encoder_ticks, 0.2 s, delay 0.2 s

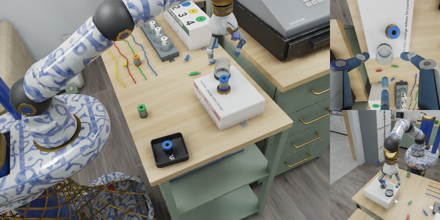R joints 17 55 40 51 -32 83 -132, 665 -10 1022, 0 0 -100, -82 57 0, 80, tips 0 -48 146, 42 24 147, -42 24 147. Torso joints 552. Base. Camera 283 -675 1608, 14 66 -74, 92 -37 -15
2242,2673,2502,2628,1682,2993,548,80,0,-48,146,42,24,147,-42,24,147,552,0,0,2048

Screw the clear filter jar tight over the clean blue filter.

2249,2682,2497,2653,1679,2961,550,70,0,-43,146,38,21,147,-38,21,147,552,0,0,2048
